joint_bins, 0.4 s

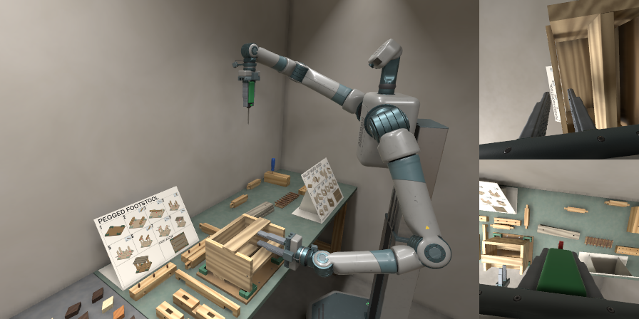R joints 116 17 -91 67 110 -104 74, 675 -91 663, 1 1 -100, -37 -93 -1, 42. L joints -26 21 11 102 136 -28 156, 493 362 178, 94 -33 0, 0 0 -100, 34. Torso joints 929. Base. Camera 307 1312 823, 27 -91 -31, -96 -29 1

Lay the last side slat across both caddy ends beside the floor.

128 128 128 128 128 128 128 63 136 130 122 126 126 134 131 68 128 128 128 128
